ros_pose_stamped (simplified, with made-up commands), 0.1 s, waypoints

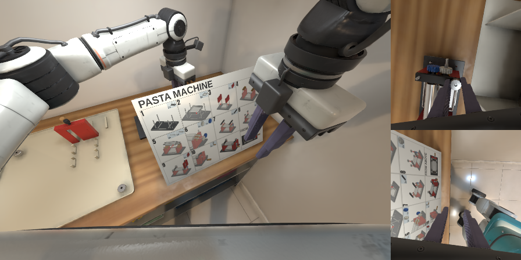R 301 -140 231, 0 0 -100, -95 -32 0, 37. L 573 50 117, 0 -1 -100, -75 -66 0, 24. Base. Camera 145 -1 490, 61 -1 -80, -2 -100 0
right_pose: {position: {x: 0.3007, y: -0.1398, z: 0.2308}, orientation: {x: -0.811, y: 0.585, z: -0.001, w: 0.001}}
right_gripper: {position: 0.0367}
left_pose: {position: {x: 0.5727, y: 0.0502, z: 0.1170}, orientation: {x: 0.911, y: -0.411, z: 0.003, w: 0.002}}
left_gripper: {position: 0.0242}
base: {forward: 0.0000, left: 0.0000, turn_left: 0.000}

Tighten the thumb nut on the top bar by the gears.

right_pose: {position: {x: 0.3005, y: -0.1396, z: 0.2305}, orientation: {x: -0.815, y: 0.580, z: 0.000, w: -0.001}}
left_pose: {position: {x: 0.5727, y: 0.0510, z: 0.1171}, orientation: {x: 0.739, y: -0.674, z: 0.001, w: 0.000}}
left_gripper: {position: 0.0002}
base: {forward: 0.0000, left: 0.0000, turn_left: -0.001}
